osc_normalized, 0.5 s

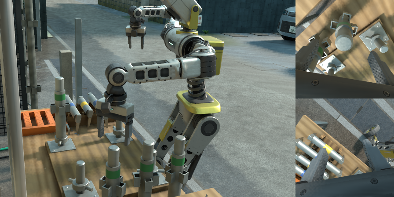R 198 -424 444, -12 -17 -98, -91 42 4, 64. L 441 535 336, 1 0 -100, 77 -63 1, 90. Base. Camera 564 1470 814, -22 -91 -34, -98 21 6

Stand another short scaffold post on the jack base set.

[0.000, 0.000, 0.000, 0.000, 0.000, 0.000, -0.16, 0.000, 0.006, -0.333, 0.005, 0.013, -0.014, -0.63, 0.000, 0.000, 0.000]
